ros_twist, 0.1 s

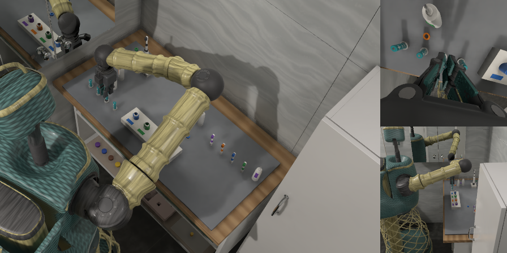R 611 158 89, 1 1 -100, -28 -96 -1, 7. Base. Camera -406 -568 1688, 54 17 -82, 47 -88 13

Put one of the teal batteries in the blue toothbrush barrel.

twist: {linear: {x: -0.013, y: -0.145, z: 0.191}, angular: {x: 0.00, y: 0.00, z: 0.00}}
gripper: {position: 0.000}
cmd_vel: {linear: {x: 0.000, y: 0.000}, angular: {z: 0.00}}
